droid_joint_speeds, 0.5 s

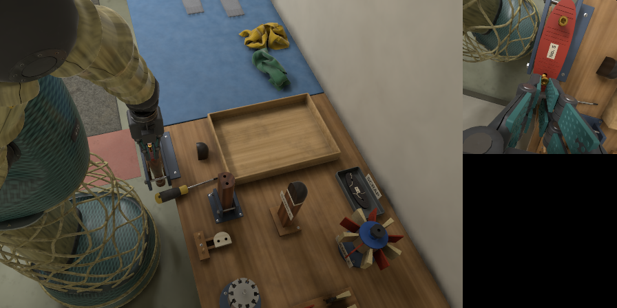R joints 147 8 46 143 124 35 -15, 374 1 167, -4 -4 -100, 96 27 -5, 10. Torso joints 643. Base. Camera 549 -521 983, 5 53 -85, 100 -2 5

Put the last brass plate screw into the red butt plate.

[-0.02, -0.04, -0.03, 0.00, -0.05, -0.05, 0.03, 0.93, 0.000, 0.000, 0.000, 0.000]
